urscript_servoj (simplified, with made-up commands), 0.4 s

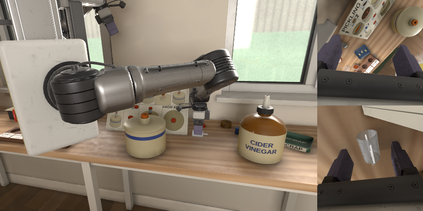R joints 95 12 -123 76 -75 60 -73, 588 -58 43, 0 0 -100, 76 65 0, 70. L joints 145 66 -93 121 120 -100 -138, 342 294 504, 35 -12 -93, -33 -94 0, 94. Torso joints 357. Base. Camera -50 -663 466, 53 78 -33, 82 -57 -3
right: servoj([1.6593, 0.2086, -2.1530, 1.3185, -1.3168, 1.0548, -1.2676])
right: rq_move(66)
left: servoj([2.5229, 1.1537, -1.6225, 2.1169, 2.1020, -1.7478, -2.4167])
left: rq_move(1)
set_torso([0.357])
set_base([0.000, 0.000, 0.0000])

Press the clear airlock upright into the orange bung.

right: servoj([1.6102, 0.1958, -2.1641, 1.2849, -1.3397, 1.0267, -1.2724])
right: rq_move(178)
set_base([0.000, 0.000, 0.0001])
